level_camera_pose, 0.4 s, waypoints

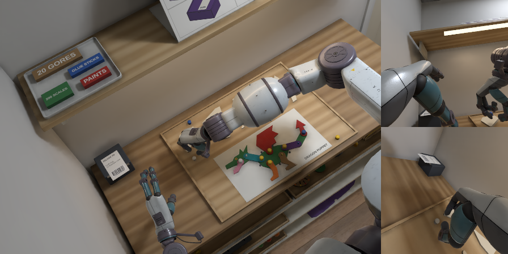R -196 1356 781, -1 100 0, -88 -1 48, 10, tips 24 37 133, 26 79 135, 9 54 93. L -298 1231 584, -9 40 91, 42 85 -33, 119, tips 22 14 152, 30 -130 154, 6 -130 154. Base. Camera 1402, -13 83 55, 99 16 0
R451839445499600500412499548010t500500500i500500500m500500500 L426808396491540591542585467119t500500500i500500500m500500500 B500500500

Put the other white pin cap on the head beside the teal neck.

R450840443499600500412499548010
